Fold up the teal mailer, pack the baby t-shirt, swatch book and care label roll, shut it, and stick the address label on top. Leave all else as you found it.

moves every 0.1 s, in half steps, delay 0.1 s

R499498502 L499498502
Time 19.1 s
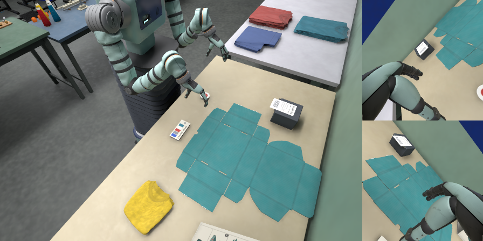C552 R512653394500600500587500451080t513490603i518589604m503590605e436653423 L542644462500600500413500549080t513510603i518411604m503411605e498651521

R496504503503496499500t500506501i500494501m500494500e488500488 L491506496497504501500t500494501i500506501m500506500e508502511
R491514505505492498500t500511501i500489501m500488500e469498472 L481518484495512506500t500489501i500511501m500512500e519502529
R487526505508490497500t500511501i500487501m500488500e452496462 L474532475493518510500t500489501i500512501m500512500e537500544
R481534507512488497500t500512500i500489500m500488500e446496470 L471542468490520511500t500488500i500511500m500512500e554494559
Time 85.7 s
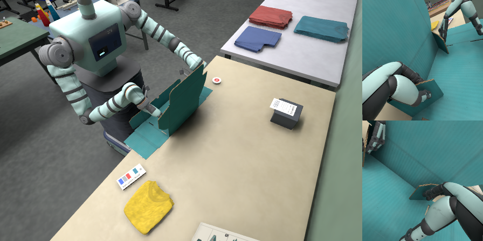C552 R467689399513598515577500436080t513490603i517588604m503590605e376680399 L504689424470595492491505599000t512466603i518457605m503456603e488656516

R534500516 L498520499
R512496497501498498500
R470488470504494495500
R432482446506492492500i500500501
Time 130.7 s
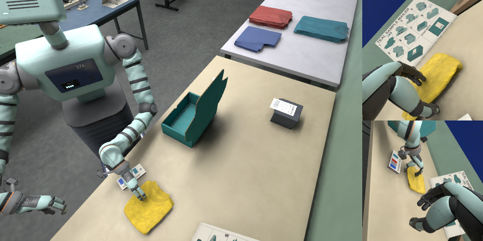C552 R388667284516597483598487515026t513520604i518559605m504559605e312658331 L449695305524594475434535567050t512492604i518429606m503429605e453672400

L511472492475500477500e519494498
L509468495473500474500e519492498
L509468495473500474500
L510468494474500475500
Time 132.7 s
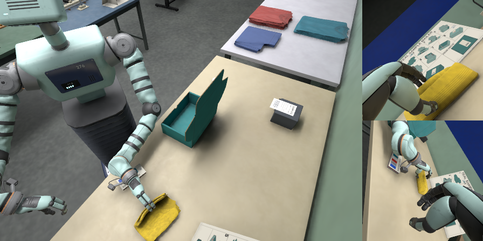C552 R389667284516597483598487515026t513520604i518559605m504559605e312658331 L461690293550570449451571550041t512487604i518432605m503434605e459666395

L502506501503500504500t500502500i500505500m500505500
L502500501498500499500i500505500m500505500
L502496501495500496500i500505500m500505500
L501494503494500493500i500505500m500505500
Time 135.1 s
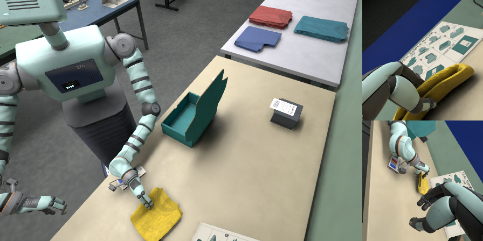C552 R389667284516597483598487515026t513520604i518559605m504559605e312658331 L462690292552567447453574548012t512483605i518459605m503459605e458666395

L501442503505500504500e517484492
L502416501514500513500e519480489
L502400501519500520500e513478482
L502396501521500521500e504474473
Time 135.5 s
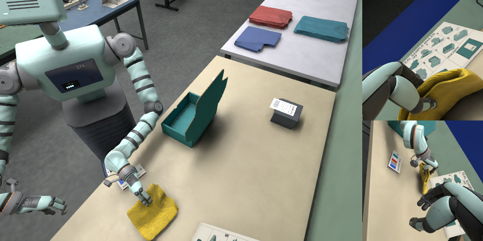C552 R389667284516597483598487515026t513520604i518559605m504559605e312658331 L462676292547574452448567553012t513484605i518459605m503459606e462664394

L503398499519500520500e495468464
L503398499519500520500e486462458
R497494507499502497500 L490412513516502514500t503464486e482472467
R489492515498506495500 L465442532506506505500e492492489
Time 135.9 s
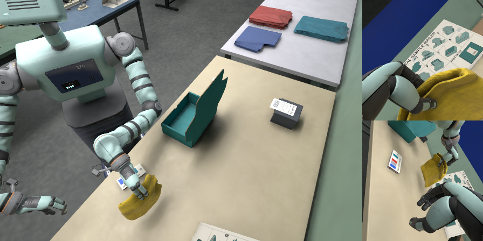C552 R389667284516597483598486515026t513520604i518559605m504559605e312658331 L461655293534587464439549562012t513484605i518459605m503459606e461657387

R481490522499510493500 L444456549498508499500e496508505
R476486527499514488500 L426456563495512496500e481520509
R473486529498514486500 L416452571495514496500e464528510
R473486529498514486500 L415452573495514497500m502514491e454526505
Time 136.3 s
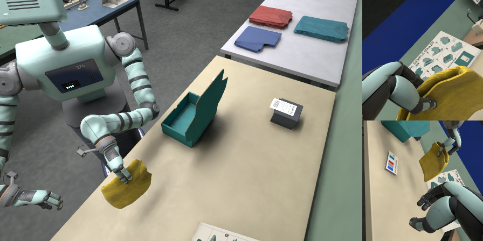C552 R384665289522596480598479506026t513520604i518559605m504559605e306661336 L448645304532587461445550567012t513484605i518459605m503459606e458659387

R473486529499516488500 L416452571495512497500e445522503
R474488527499516488500 L418452572495512496500e438518500
R476488527499514488500 L422454567495512496500e444510496
R479488526499512488500 L430460560495512497500e460498490
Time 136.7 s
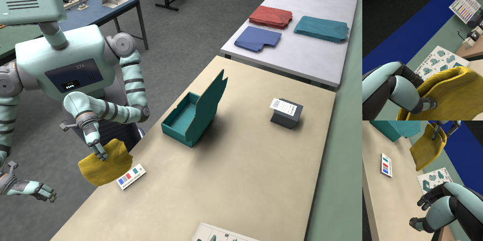C552 R378663295528593476595470495026t513520604i518559605m504559605e299666345 L429634319529584455454554570012t513484605i518459605m504459606e446664388

R484490519499508493500 L451470543496508498500e476492489
L477486520e490494493
L495496506
hold
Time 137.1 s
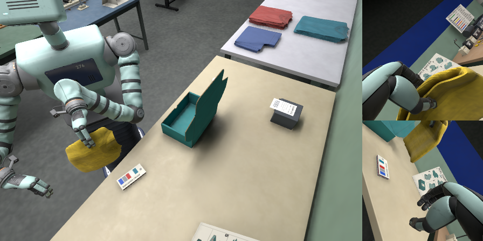C552 R375662297531591474593466491026t513520604i518559605m504559605e296669350 L421629326528583451458556571012t513484605i518459605m504459606e440663386

Li497521488
hold
hold
R503496504 L498498504
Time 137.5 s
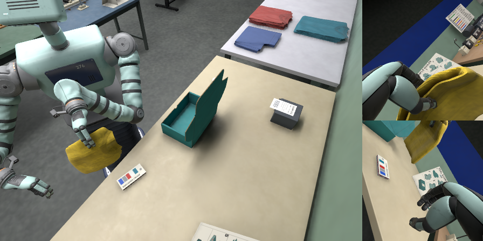C552 R376662297531591474594466491026t513520604i518559605m504559605e296669350 L421629326528583452458556571012t513484605i518459605m504459606e440663387

R503496504
hold
hold
B500502503
B500507512
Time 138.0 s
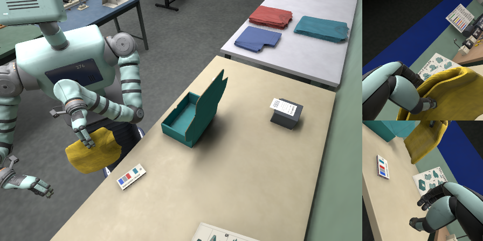C552 R376662297531591474594466491026t513520604i518559605m504559605e296669350 L420630326528583452458556571012t513484605i518459605m504459606e440663387

B499514525
B498520538
Lt502464486m501515490 B497527549
B496532559
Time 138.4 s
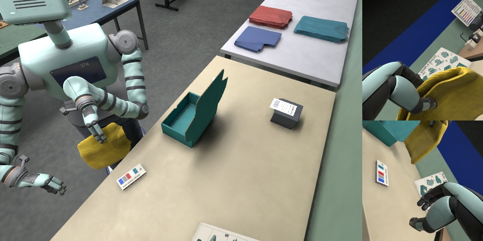C552 R390662300533591476594466498026t513520604i518559605m504559605e307669348 L432630332532583454453556568012t513484605i518459605m504459606e448663395

B496536567
B496538571
B495540573
B495540573
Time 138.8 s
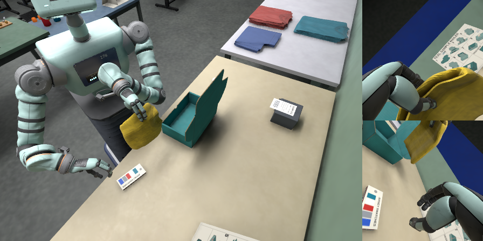C552 R429662316537591483593466516026t513520604i518559605m504559605e338669345 L464630355540583461440556557012t512484605i518459605m504459606e467663419

B495539571
B496535565
B496531558
B497526548
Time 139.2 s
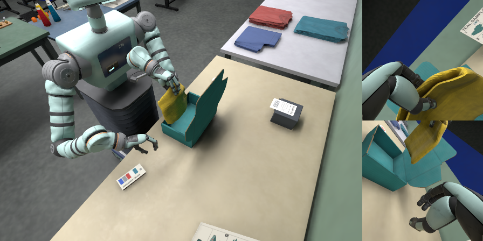C552 R467662341539592491587466536026t513520604i518559605m504559605e371669350 L493630387548583470429556543012t512484605i518459605m504459606e481663449

B498520537
B499513524
B500506511
R497498496501500498500 Lt503464486i497520489m501516489
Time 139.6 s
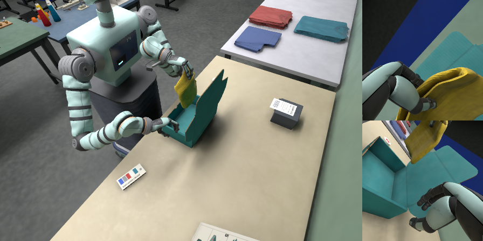C552 R484662357540592496582466545026t513520604i518559605m504559605e389669355 L504630406551583476425556534012t512484605i518459605m504459606e486663467

hold
hold
hold
hold
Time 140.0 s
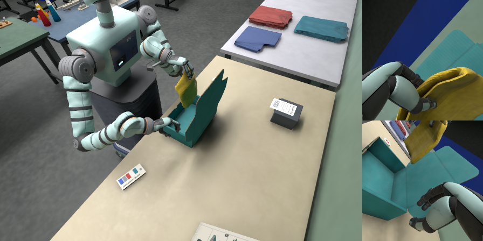C552 R485662357541591497582465546026t513520604i518559605m504559605e390669355 L505630407551583477424556534012t512484605i518459605m504459606e486663468

hold
hold
R497496501
hold
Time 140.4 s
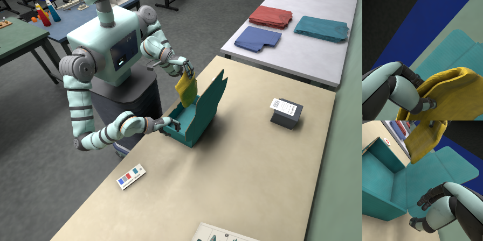C552 R485662358541591496582465546026t513520604i518559605m504559605e390669355 L505630407551583477424556534012t512484605i518459605m504459606e486663468

hold
hold
hold
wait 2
L503520484496510494500
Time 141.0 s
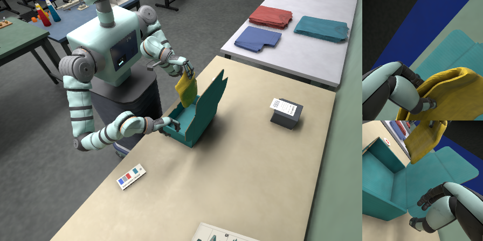C552 R485662358541591496582465546026t513520604i518559605m504559605e390669355 L505630407551583477424556534012t512484605i518459605m504459606e486663468

L508544464493518486500
L512552459492522483500
L514554460492522485500e571468556
L518566471492514489500e552476549
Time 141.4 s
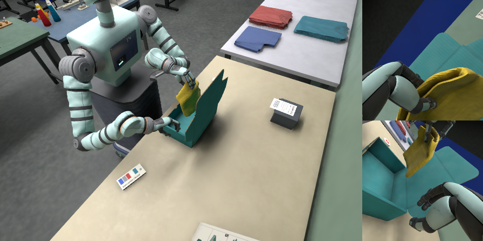C552 R485662358541591496582465546026t513520604i518559605m504559605e390669355 L507639399556576466435565540012t512484605i518459605m504459606e497661477

L522578482494506493500e530492540
L519582489497502496500e513502533
L511580494e504506524
L504572500504502506500e497510516
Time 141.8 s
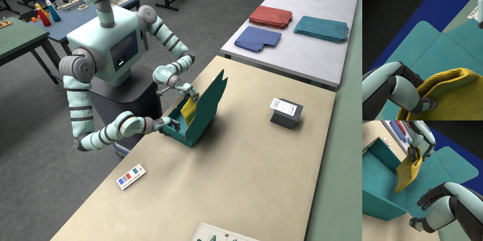C552 R485662358541591496582465546026t513520604i518559605m504559605e390669355 L511654394558572462440569540012t512484605i518459605m504459606e504659485

L497564505509502513500e492514512
L484556510511500519500t504464486i497519490m501517488e485518508
L474552519514500522500e481524509
L467550524516500523500e477528511
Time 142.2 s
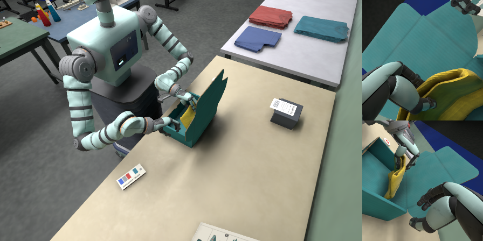C552 R485662358541591496582465546026t513520604i518559605m504559605e390669355 L510671395550580467434560545012t512483605i518459605m504459606e502662488

L463544527516500523500e473530510
L463534527514500522500e473526510
L467524524514500522500e475522506
L480512515508500515500
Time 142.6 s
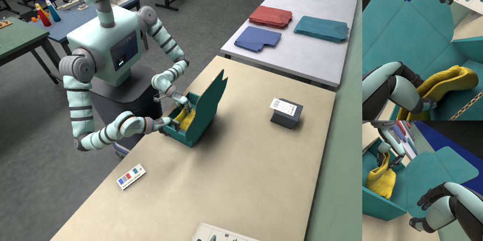C552 R485662358541591496582465546026t513520604i518559605m504559605e390669355 L501681401535591477425542551012t513484605i518459605m504459605e497669491

hold
hold
hold
hold
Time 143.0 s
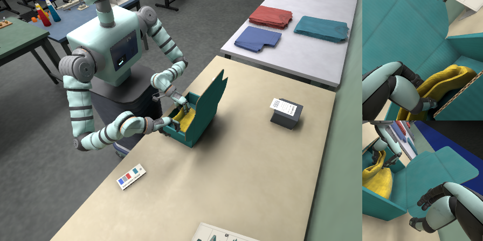C552 R485662358541591496582465546026t513520604i518559605m504559605e390669355 L500683402531593479423537552012t513484605i518459605m504459605e494670491

hold
L501496503
hold
hold
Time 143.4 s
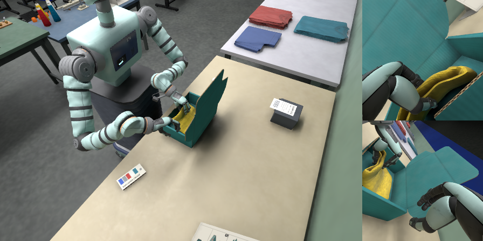C552 R485662358541591496582465546026t513520604i518559605m504559605e390669355 L500683402531593479423537552012t513484605i518459605m504459605e495670491

hold
Lt501480496i498510496m501509495
Lt499500500i500501500m500501500
Lt500501500i501499500m501499500
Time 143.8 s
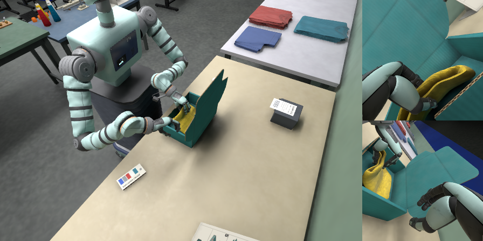C552 R485662358541591496582465546026t513520604i518559605m504559605e390669355 L500683402531593479423537552012t513484605i517458605m502460605e495670491

L499496502t500501499i501499500m502498500
Lt500501499i500498500m501497499
Lt500501499i500497500m500497499
L498496504t500504500i500486501m500488500
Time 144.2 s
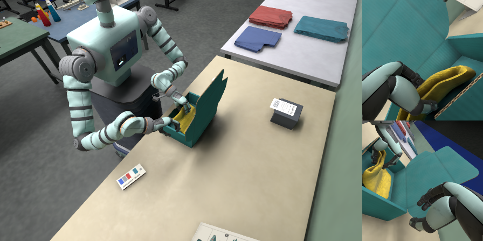C552 R485662358541591496582465546026t513520604i518559605m504559605e390669355 L500683402531593479423537552018t513487604i518456605m504457605e495670491

Lt500506500i500482500m500481500
Lt500504500i500484499
Lt500501500i500491499
hold
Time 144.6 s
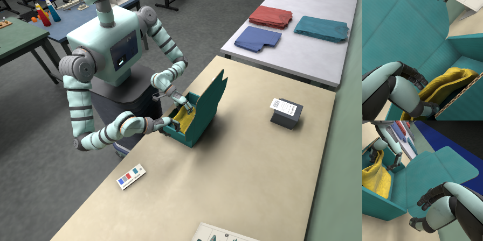C552 R485662358541591496582465546026t513520604i518559605m504559605e390669355 L500682402531593479423537552040t513492604i518439605m504439605e495670491

hold
hold
L499496502
L499494502t500499500
L499490502
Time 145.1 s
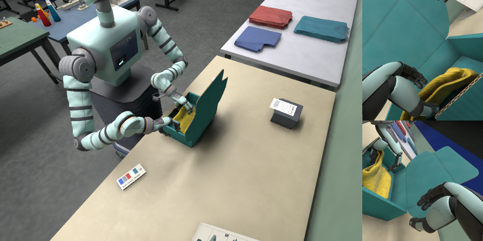C552 R485662358541591496582465546026t513520604i518559605m504559605e390669355 L500682402531593479423537552041t513491604i518437605m504438605e495670491

L499484502
L501474503
L500458504
L498440504e497494479
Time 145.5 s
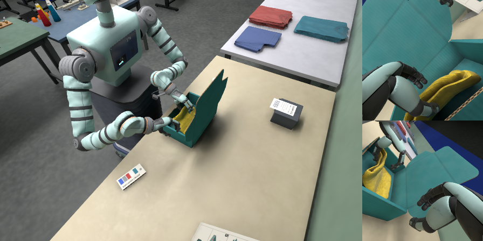C552 R485662358541591496582465546026t513520604i518559605m504559605e390669355 L500679402531593479423537552041t513491604i518437605m504438605e494670490

L499430502e497492470
L499424502e490492464
R489502495502508501500t500493500i500506500m500506500 L499438502t500498500e490494469
R472508485505522504500t500488500i500512500m500511500 L499468502t500497500e496496485
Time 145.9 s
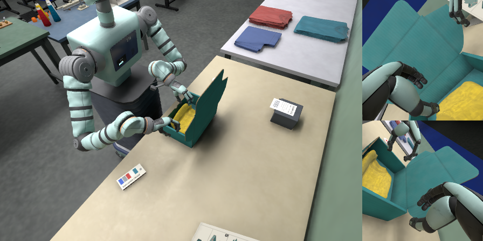C552 R485662358541591496582465545026t513520604i518559605m504559605e390669355 L500663402530593479423537552041t513491604i518437605m504438605e492669485

R454516472508536511500t500483500i500516500m500516500 Lt500496500e500498496
R440522463510546511500t500482500i500517500m500517500 Lt500495500
R435526459512552512500t500484500i500514500m500516500 L498498504
R435524456511554514500t500489500e451508525
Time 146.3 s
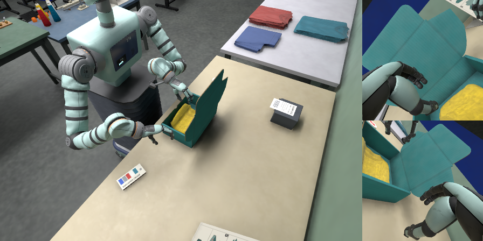C552 R474667350532594492594469517064t512501605i518578606m504578605e380671358 L500661402531593479423537552036t513486604i518437605m504438605e492669483

R435526456511554514500i500506500e457508526
R435526456511554514500e459506525
R435526456511554514500m500501500e466504521
R433526455514554513500e471502519
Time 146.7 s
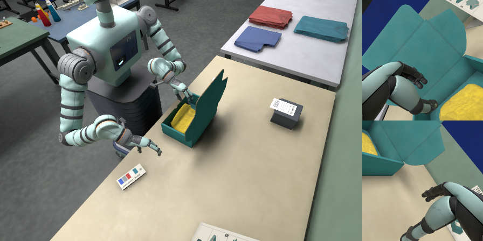C552 R459673340519598491594479474079t512493604i518586605m504585605e369672364 L500661402531593479423537552035t513485604i518437605m504438605e492669483

R433526455514554513500e476502518
R434526453511554514500e482500514
R438524458509550513500e487500509
R445522463509544513500e493500506
